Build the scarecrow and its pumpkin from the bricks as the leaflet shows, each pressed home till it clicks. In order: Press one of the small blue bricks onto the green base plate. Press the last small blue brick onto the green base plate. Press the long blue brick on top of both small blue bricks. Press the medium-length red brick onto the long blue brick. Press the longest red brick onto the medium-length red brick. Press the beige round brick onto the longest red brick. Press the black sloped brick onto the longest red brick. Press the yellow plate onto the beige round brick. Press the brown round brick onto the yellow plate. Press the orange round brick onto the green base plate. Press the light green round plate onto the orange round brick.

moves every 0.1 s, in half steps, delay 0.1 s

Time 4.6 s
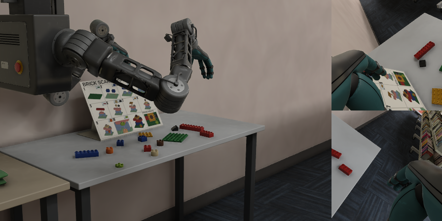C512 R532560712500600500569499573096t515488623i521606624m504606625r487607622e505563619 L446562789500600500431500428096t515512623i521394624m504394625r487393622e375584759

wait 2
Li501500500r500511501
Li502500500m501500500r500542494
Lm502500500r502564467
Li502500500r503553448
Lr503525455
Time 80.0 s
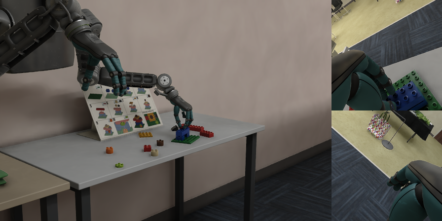C512 R463542525500600500586499449096t515488623i521606624m504606625r487607622e366545532 L520625771499600501409499540008t515465624i524442625m506442625r490460566e412562770

L500502500t500496498i500502499m500502499r500500499
L500504500t500492497i499504499m500504498r500500498
L500504500t499506502i500497501m500497502r500500501
L500504500t500501500i500499500m500499500r500500499
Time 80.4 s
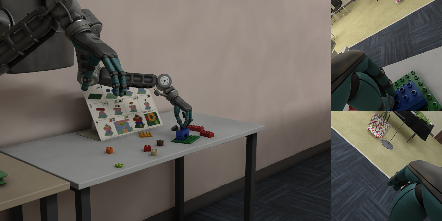C512 R463542525500600500586500449096t515488623i521606624m504606625r487607622e366545532 L520626771499600501409499540000t516457622i523446624m506447623r490460565e412563770

L500506500t500503501m500499501r500499498
L498510498t500496499i500502499m500502499r500500497
L496516499t501491497i499504499m500504498r500500497
L493522497r500500497
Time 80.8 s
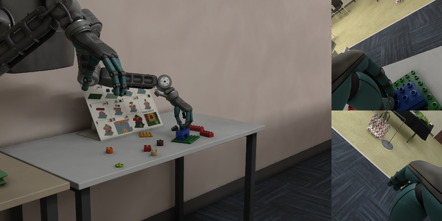C512 R463542525500600500586499449096t515488623i521606624m504606625r487607622e366545532 L520626771500600501409499540000t516459622i523445624m506446624r490459563e412563770

L491526496
L487528499t501495498i500501500m499502500r500500497
L485530499t501496499r500499497
Lt501496499i500499501m500501500
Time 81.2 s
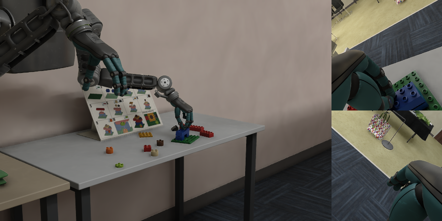C512 R463542525501600500586499449096t515488623i521606624m504606625r487607622e366545532 L521627771501600501409501540000t515457622i522449623m506448623r490459560e412564769

L484530500t501496499r500499498
Lm500499501r500499498
Lt501497499
L484528500t501494498r500499500
L488514501t503485494i500503500m500504499r500500501
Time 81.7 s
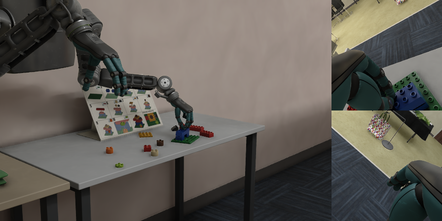C512 R463542525501600500586499449096t515488623i521606624m504606625r487607622e366545532 L521627770501600500409501540000t514458623i522450622m506449622r490457556e412564769

L492500502t504476489i499507498m500508496
L496494501t504477488i498509496m499510495
L497488503t503478489i498511496m499510495r500500499
L490488508t503479489i498512495m499510495
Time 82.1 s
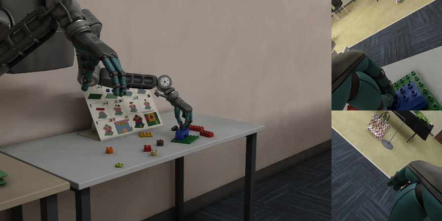C512 R463542525500600500586500449096t515488623i521606624m504606625r487607622e366545532 L520626771499600501409499540000t515453621i523447624m505449623r490457557e412563770

L480496511t500504503i501501501m502500502r500502509
L479502509t500505502i499499501m501497502
L489504505t501492497i497504498m500503498r500501507
L498506502t500495498i499503499m500502499r500500497
